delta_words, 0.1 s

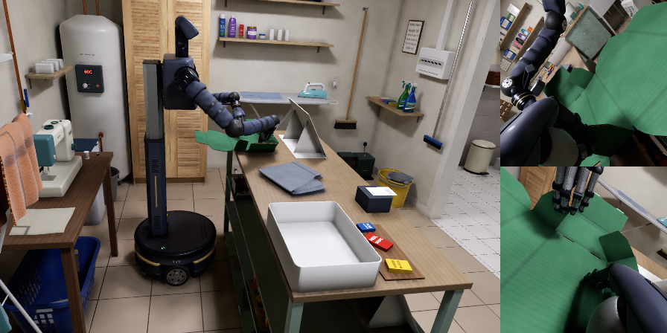R 122 754 2100, -11 99 4, -13 -5 99, 96, tips 15 -16 121, 21 104 125, 4 107 125, -12 107 121, -28 104 102. L -26 699 2225, 21 96 -17, -13 20 97, 0, tips 16 -40 124, 21 -52 125, 4 -53 125, -13 -48 122, -27 -49 110. Base. Camera 769, 3 40 92, 100 -7 0

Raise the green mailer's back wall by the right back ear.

R left 2 down 25 near 7 tipnear 2 tipleft 2 close 4t497509502i500502500m500479503r500499500l499500500 L right 26 down 3 away 5 tipnear 1 tipleft 4t501482493i499512495m500506497r501502499l500500500 B500500500
